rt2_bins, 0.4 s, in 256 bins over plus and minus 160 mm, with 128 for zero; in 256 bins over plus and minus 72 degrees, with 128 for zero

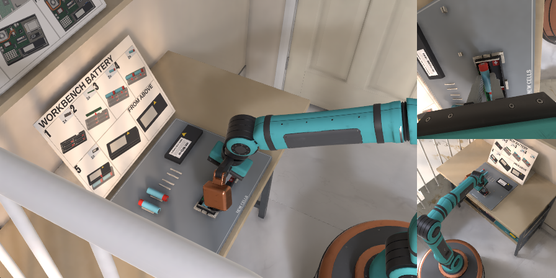R 647 111 864, 25 -2 -97, -96 6 -25, 17. Camera 351 826 1940, 28 -59 -76, -91 -42 0

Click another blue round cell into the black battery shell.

0 128 128 125 128 128 128 255
